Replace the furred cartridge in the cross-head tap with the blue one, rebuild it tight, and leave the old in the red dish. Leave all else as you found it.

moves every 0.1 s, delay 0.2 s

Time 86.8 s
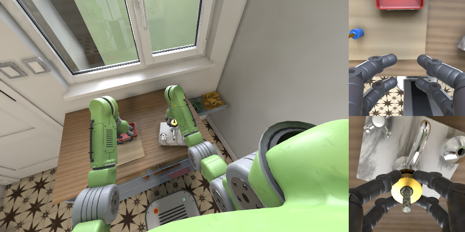C553 R500670364500600500421500439013t520486645i518515645m482516645r482483645e529626294 L435653327500600500595500533026t518521647i518479647m482479647r482521647e446612253

R500497499501443500500
R500497499500442500500
R500497499500442500500
R500497499500442500500
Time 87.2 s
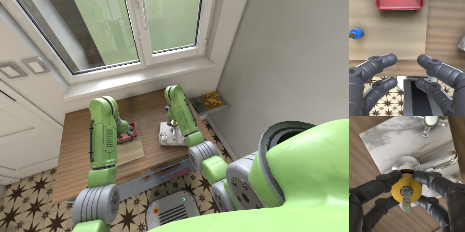C553 R500670364500600500482500402013t520486645i518515645m482516645r482483645e529623293 L435653327500600500595500533026t518521647i518479647m482479647r482521647e446612253

R500497499501442500500i501456469m501457470r501544469
R499497499501442500500i501456469m501457470r501544469
R499496499500442500500i501456469m501457470r501544469
R499496499500442500500i501456469m501457470r501545469
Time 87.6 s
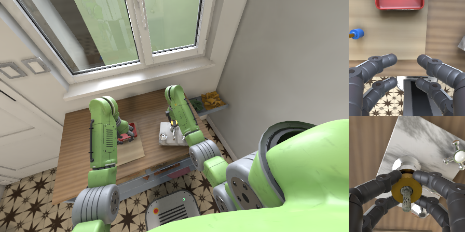C553 R500670364500600500569500427013t520486645i518516645m482516645r482484645e529620293 L435653327500600500595500533026t518521647i518479647m482479647r482521647e446612253

R500496499500443500500i502456469m502457470r501545469
R500496498501443500500i502456469m502457470r502544469
R500496498501442500500i502456469m502457470r502544469
R500496498500442500500t497529482i502456469m502457470r502545469
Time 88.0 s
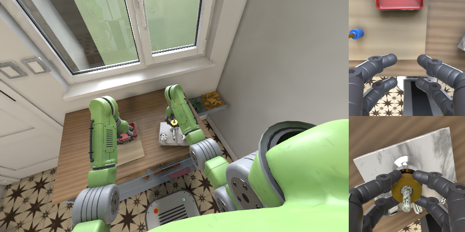C553 R500670363500600500600500491013t520486645i518515645m482516645r482483645e530617292 L435653327500600500595500533026t518521647i518479647m482479647r482521647e446612253

R500496498500442500500i502456469m502457470r502545469
R500496498500446500500i502456469m502457470r502545469
R500496498500465500500i502456469m502457470r502544469e500488501 Le500501502
Ri502456469m502457470r502544469
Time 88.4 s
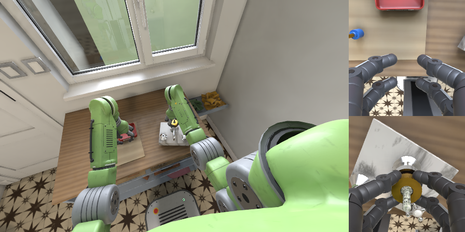C553 R500670363500600500575500566013t520486645i518515645m482516645r482484645e530613292 L435653327500600500595500533026t518521647i518479647m482479647r482521647e446612253

Ri502456469m502457470r502544469
Ri502456469m502457470r502544469
Rt498523488i502464479m502465480r502536479
Rt499508497i501486495m501487495r501514495
Rt500499500i500500501m500500501r500500501
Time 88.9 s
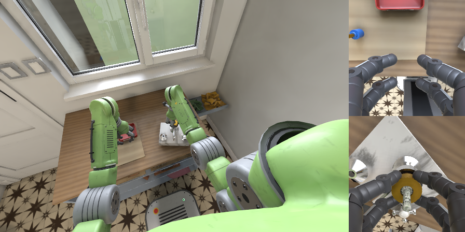C553 R500671363500600500566500575014t520486645i518516645m482516645r482484645e530612292 L435654327500600500595500533026t518521647i518479647m482479647r482521647e446613253

Rt500499500i500501500m500501500r500499500
Rt500499499i500501499m500501499r500499499
Rt500499499i500501499m500501499r500499499
Rt500497499i500502499m500502499r500497499
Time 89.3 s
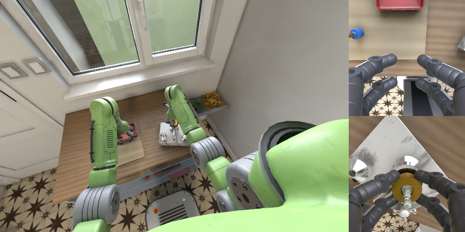C553 R500670364500600500567500575021t520483645i518520646m482520646r482481646e530612292 L435654327500600500595500533026t518521647i518479647m482479647r482521647e446613253

hold
Rt499497500
Rt500499500r500499500
R500500499500503500500r500501500
R500500499500522500500t500501500r500501500
R500500499500544500500
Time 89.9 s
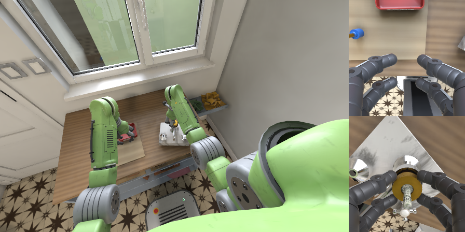C553 R500670364500600500568500574026t520480645i518521645m482521645r482478645e530612292 L435654327500600500595500533026t518521647i518479647m482479647r482521647e446613253

R500500499500555500500
R500499499500557500500
R500499499500557500500
R501499499500557500500
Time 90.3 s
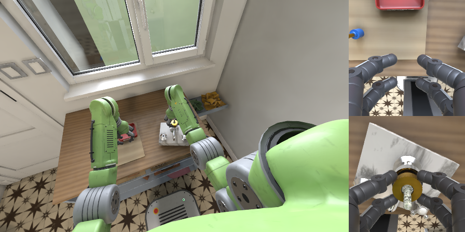C553 R500670364500600500597500522025t519480645i518521645m482522645r482479645e529615293 L435654327500600500595500533026t518521647i518479647m482479647r482521647e446613253

R500500498500557500500
R500500498500557500500
R500500499500557500500
R500499499500557500500
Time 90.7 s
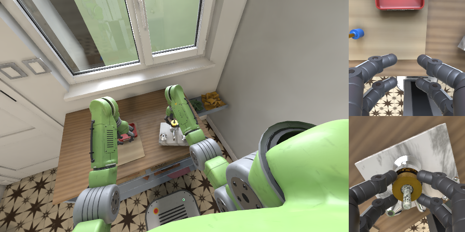C553 R500670364500600500576500435025t519480645i518521645m482522645r482479645e529619293 L435654327500600500595500533026t518521647i518479647m482479647r482521647e446613253

R501499499500557500500
R500499499500557500500
R500499499500558500500
R500500499500557500500
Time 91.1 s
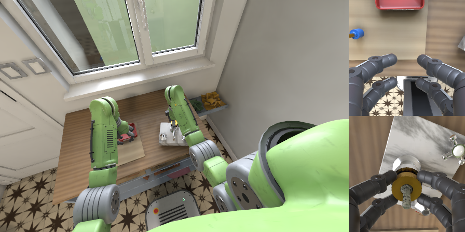C553 R500670364499600500515500401025t519480645i518521645m482522645r482479645e529623293 L435654327500600500595500533026t518521647i518479647m482479647r482521647e446613253

R500500499500557500500
R500499499499557500500
R500499499499557500500
R500499499500557500500t499496502i500500501m500500501r500497502
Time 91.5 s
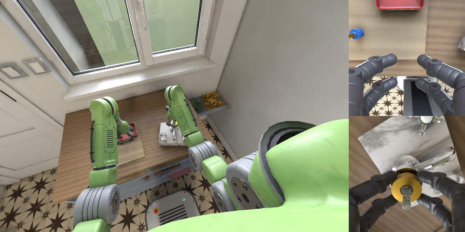C553 R500671364500600500429500429025t519480645i518521645m482522645r482479645e529626294 L435654327500600500595500533026t518521647i518479647m482479647r482521647e446613253

R500500499500557500500i500498501m500498501
R500500499500553500500
R501500499500535500500i500496500m500496500r500499500
Ri500496500m500496500
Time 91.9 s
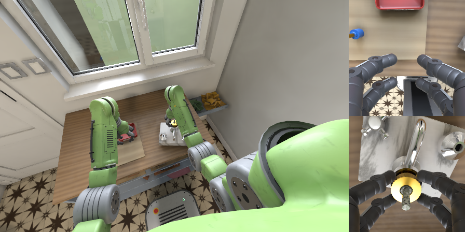C553 R500671364500600500400500502028t519476647i518520646m482521646r482476647e529629295 L435654327500600500595500533026t518521647i518479647m482479647r482521647e446613253

R501499499i500496500m500496500
Rt500506498i500492497m500492497r500509497
Rt500521492i500473487m500472487r500529488
R501499499500488500500t500533483i500458472m500457472r500544474
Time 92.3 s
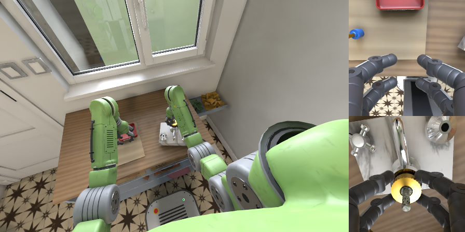C553 R500671364500600500401500514026t518476647i518518647m482519647r482476646e529629295 L435654327500600500595500533026t518521647i518479647m482479647r482521647e446613253

R501499499500467500500t500532482i500455468m500454467r500546470
R501498499500452500500i500457469
R501497499501446500500t498526484m500456469
R501497500501444500500m500457469
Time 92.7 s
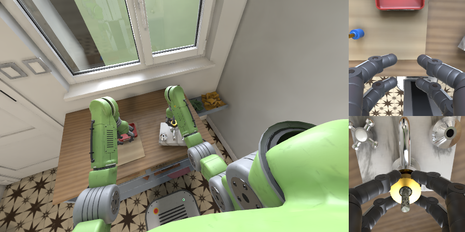C553 R500671363500600500401500484010t521487643i518513644m482515645r482482645e529628294 L435654327500600500595500533026t518521647i518479647m482479647r482521647e446613253

R501497500500445500500t497525485
R501497500500445500500
R501497501501445500500
R500497501501445500500
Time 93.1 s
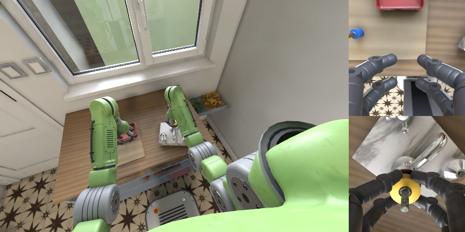C553 R500671363500600500442499419009t521488643i518512644m482514645r482481645e529626294 L435654327500600500595500533026t518521647i518479647m482479647r482521647e446613253

R500497501501444500500
R500497500500444500500
R499498500500445500500
R499499500500446500500
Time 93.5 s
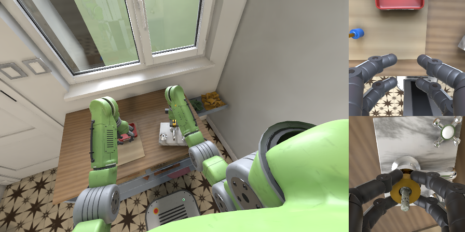C553 R500671364500600500517500402008t521488643i518512644m482515645r482481645e529622294 L435654327500600500595500533026t518521647i518479647m482479647r482521647e446613254

R500499499501445500500
R500499498501445500500
R500499498500445500500
R500499499500457500500
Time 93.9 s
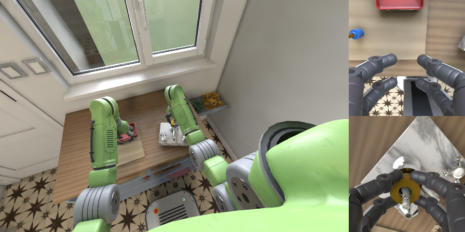C553 R500670364500600500587500451008t521488643i518512644m482514645r482481645e529619293 L435654327500600500595500533026t518521647i518479647m482479647r482521647e446613253

R500499499500478500500
R500499499
Rt497522487i500462473m500460472r500542474
Rt497517491i500468481m500466480r500535481
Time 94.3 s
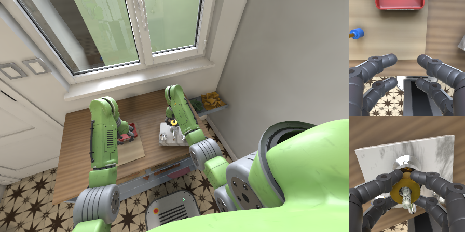C553 R500670364500600500599500489008t521488643i518512644m482514645r482481645e529617293 L435654327500600500595500533026t518521647i518479647m482479647r482521647e446613253

Rt497515492i500471483m500468482r500533483
R500498499
R500492499i500470483
R500484499 L501499499
R501474499 L506498502
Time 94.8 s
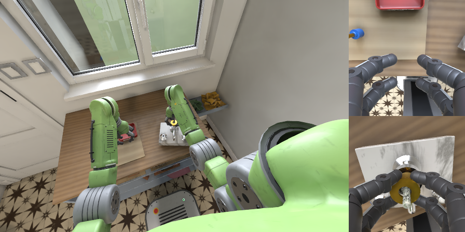C553 R500670364500600500599500489010t521487643i518512644m482515645r482481645e529617293 L435654327500600500595500533026t518521647i518479647m482479647r482521647e446613253

R503467500 L514496506
R515468504t498518491i500468481m500466480r500536481 L527496512
R530476509t497521489i500464477m500462476r500540477 L539496517
R543485514i500465478m500463477r500539478 L547498521
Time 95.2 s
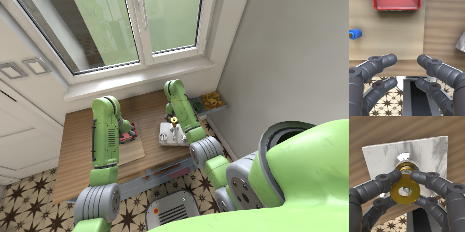C553 R501659364500600500599500489010t521487643i518512644m482514645r482481645e530611294 L439653329500600500595500533026t518521647i518479647m482479647r482521647e448612256

R549490517t497517491i500469482m500467481r500535482 L551498524
R551494518500500500500t498516492i500471483m500469482r500534483 L551499524
R552496517 L551499524
R552497516 L551500524
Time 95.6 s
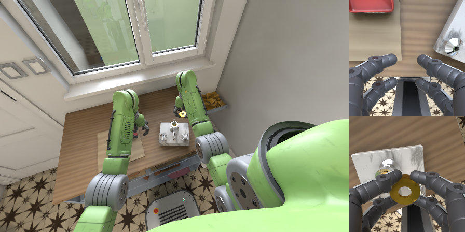C553 R518653370500600500599500488009t521487643i518512644m482514645r482481645e536607297 L458652338500600500595501532026t518521647i518479647m482479647r482521647e454611266

R550498516t497520490i500466479m500464478r500538479 L551500523
R547500515t497518491i500468481m500466480r500536481e516489514 L550501523
R543502514t497521488i500465477m500462476r500540476 L549502523501500499500
R531502510t497525485i500461472m500459471r500544472 L547504522
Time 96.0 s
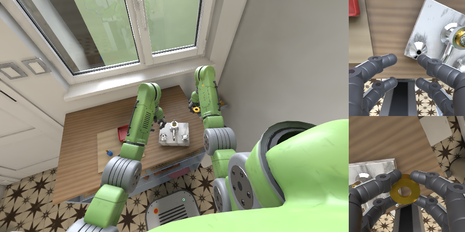C553 R540652378499600500599501489009t521487643i518512644m482514645r482480645e543604302 L479653348499600499595501532026t518521647i518479647m482479647r482521647e463608277

R518502505t497526484i500459470m500457469r500546470 L543505520
R507501501 L531506514
Rt498521489i500466478m500463477r500540477 L517506508
R499498498t498516492i500471483m500469482r500534482 L506504502
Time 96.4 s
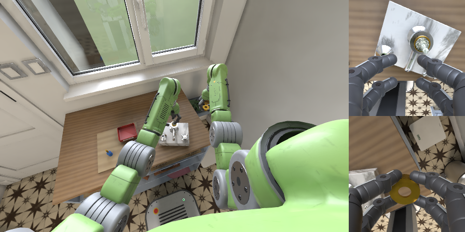C553 R551654381499600500599500489008t521487643i518511644m482514645r482481645e546603305 L498655358499600499595501532026t518521647i518479647m482479647r482521647e472604287

hold
Rt497516492
hold
hold
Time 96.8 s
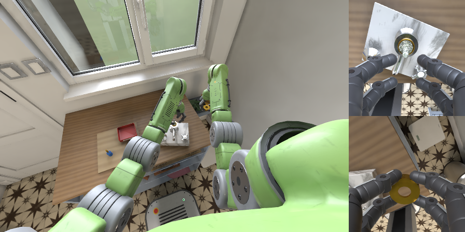C553 R552654382500600500599500489009t521487643i518512644m482514645r482480645e546603305 L502657359500600500595500533026t518521647i518479647m482479647r482521647e473604288

hold
hold
hold
hold
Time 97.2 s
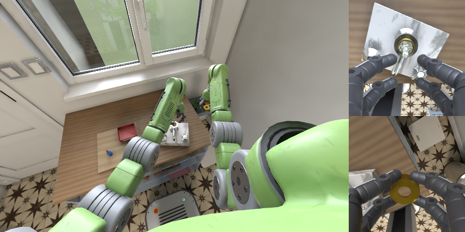C553 R552654382500600500599500488009t521486643i518512644m482514645r482480645e546603305 L501657359500600500595500533026t518521647i518479647m482479647r482521647e473604288

L497506497
L496514497t500497500i500503500m500503500r500497500
L497518497t500495500i500505500m500505500r500495500
L499516498t500495500
L499514498t500495500i500505500m500505500r500495500
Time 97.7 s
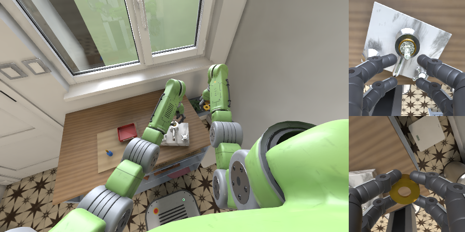C553 R552654382500600500599500489009t521486643i518512644m482514645r482480645e546603305 L501662359500600500595500532022t518518647i518481647m482481647r482519647e473607287

L499511499t500495500i500505500m500505500r500495500
Lt500495500i500505500m500505500r500495500
L500501498t500495500i500505500m500505500r500495500
Lt500499500i500505500m500505500r500495500
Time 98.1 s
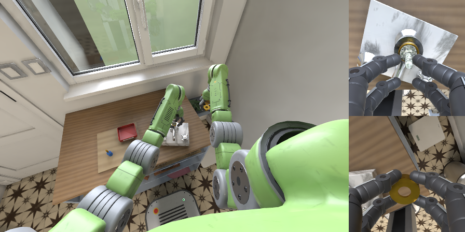C553 R552654382500600500599500489009t521486643i518512644m482514645r482480645e546603305 L501667359500600500595500532011t518513647i518486647m482486647r482514647e473609287

Lt500501500i500505500m500505500r500495500
Li500500499m500505500r500495500
Lm500505500r500495500
Lt500494498i500506498m500505498r500495498
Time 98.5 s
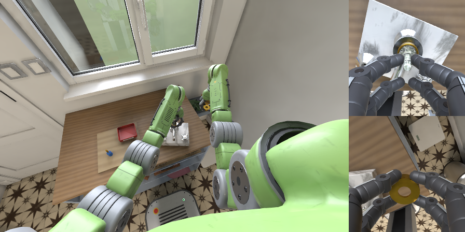C553 R552654382500600500599500489009t521486643i518512644m482514645r482480645e546603305 L501667359500600500595500532007t518513647i518490647m482491647r482509647e472609287

Lt500490496i500514495m500510494r500490494
L499499499t500487494i500519492m500515491r500485491
hold
L499498499m500514493r500486493
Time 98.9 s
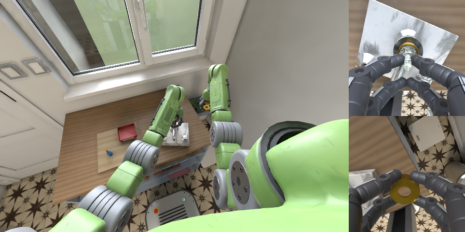C553 R552654382500600500599500489009t521486643i518512644m482514645r482480645e546603305 L501667359500600500595500532004t518511646i518491646m482494645r482506645e472609287

L499493498t500488495
L499487498
L499480498
L497477499
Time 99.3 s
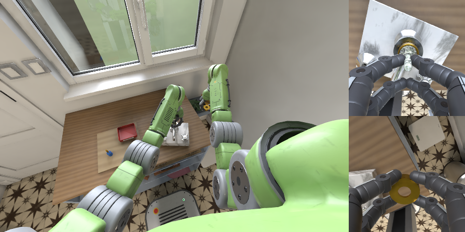C553 R552654382500600500599500489009t521486643i518512644m482514645r482480645e546603305 L501665359500600500595500533004t518511646i518491646m482495645r482505645e472608286

L483482498
L467490497
L454496496
L448498496
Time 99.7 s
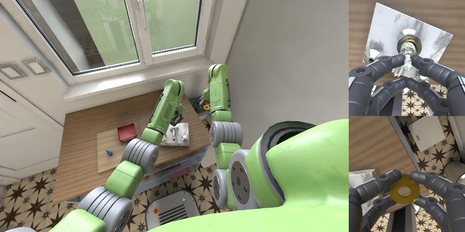C553 R552654382500600500599500489009t521486643i518512644m482514645r482480645e546603305 L496658359500600500595500533003t518511646i518491646m482495645r482505645e469607286

L446501496
L447502496
L448503496
L447503497
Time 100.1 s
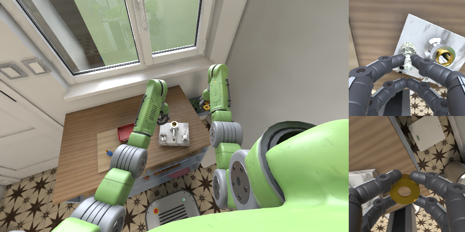C553 R552654382500600500599500489009t521486643i518512644m482514645r482480645e546603305 L475658358501600500595499533003t518511646i518491646m482495645r482505645e459610282

L447504497
L447506496
L447508496
L448511496
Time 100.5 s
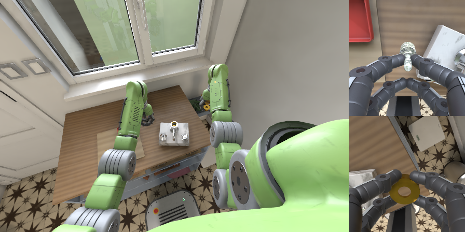C553 R552654382500600500599500488009t521486643i518512644m482514645r482480645e546603305 L451660356501600500595499532003t518511646i518491646m482495645r482505645e450611280

L449514496
L451516496
L457522496
L466525497
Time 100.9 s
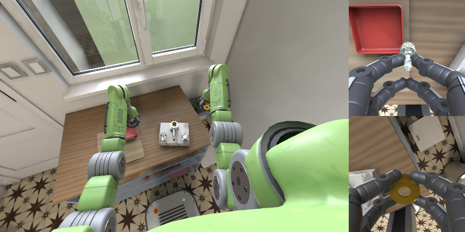C553 R552654382500600500599500489009t521486643i518512644m482514645r482480645e546603305 L432665356501600500595500533003t518511646i518491646m482495645r482505645e441613280

L479522498
L490516498
L498507499
hold
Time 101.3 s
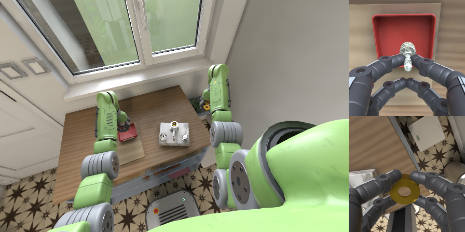C553 R552654382500600500599500489009t521486643i518512644m482514645r482480645e547603305 L420675355500600499595500532003t518511646i518491646m482495645r482505645e438615280

hold
hold
L499508498
L499516498
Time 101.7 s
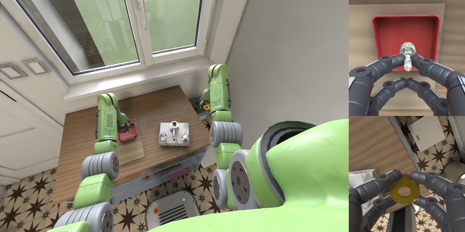C553 R552654382500600500599500489009t521486643i518512644m482514645r482480645e546603305 L420676355500600500595500533003t518511646i518491646m482495645r482505645e437616279

L500518498
L500514499
L500511499
L500508499
